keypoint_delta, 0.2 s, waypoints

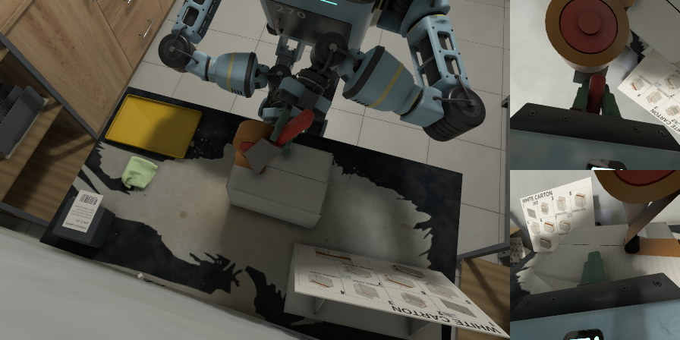R 70 810 406, 7 26 -96, -100 0 -7, 0. L 45 629 344, -48 44 -76, 85 43 -29, 22. Base. Camera 1727, -2 92 40, 100 2 0

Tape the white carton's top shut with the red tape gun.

R499508499500506503500506503 L534512485479491509516509495
